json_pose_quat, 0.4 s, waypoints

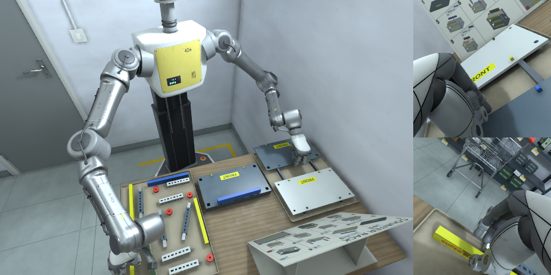R 684 -498 48, 0 0 -100, -24 -97 0, 26, tips 15 30 134, 25 72 135, 7 72 135, -11 43 72. L 652 329 33, 20 -5 -98, -95 24 -21, 0, tips 22 -47 87, 19 -50 134, 7 -47 80, -11 -44 71. Base. Camera 1001 -354 871, -62 34 -71, 50 87 -2
{"right": {"position": [0.684, -0.498, 0.048], "rotation": [0.001, 0.993, -0.122, 0.001], "gripper": 0.026, "thumb": [0.015, 0.030, 0.134], "index": [0.025, 0.072, 0.135], "middle": [0.007, 0.072, 0.135], "ring": [-0.011, 0.043, 0.072]}, "left": {"position": [0.652, 0.329, 0.033], "rotation": [0.064, -0.611, 0.785, -0.083], "gripper": 0.000, "thumb": [0.022, -0.047, 0.087], "index": [0.019, -0.050, 0.134], "middle": [0.007, -0.047, 0.080], "ring": [-0.011, -0.044, 0.071]}, "base": [0.000, 0.000, 0.000]}

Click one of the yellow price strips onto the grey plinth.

{"right": {"position": [0.684, -0.495, 0.027], "gripper": 0.025, "index": [0.026, 0.071, 0.136]}, "left": {"thumb": [0.023, -0.047, 0.087], "index": [0.018, -0.051, 0.135], "middle": [0.006, -0.047, 0.081]}}
